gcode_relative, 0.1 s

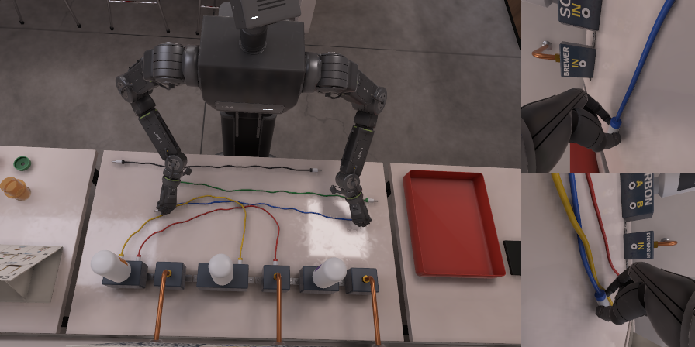R 293 -307 14, 22 -58 -79, 94 34 2, 8, tips 12 26 105, 12 58 106, 5 37 62, -8 33 56, -18 33 50. L 308 459 13, 3 62 -79, -100 4 0, 7, tips 13 -25 105, 13 -53 106, 6 -37 62, -8 -34 56, -18 -33 50. Base. Camera 723 -6 1381, -40 4 -92, -3 100 6

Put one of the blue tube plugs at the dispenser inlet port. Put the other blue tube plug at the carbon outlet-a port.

T1 G91 G1 X0.0 Y0.0 Z0.0 A0.0 B0.0 C0.0 S0.0
T1 M100 (thumb) 0.0 1.3 0.0
T1 M100 (index) 0.0 -2.5 -0.7
T2 G91 G1 X0.0 Y0.0 Z0.0 A0.0 B0.0 C0.0 S0.0
T2 M100 (index) 0.4 1.2 0.2
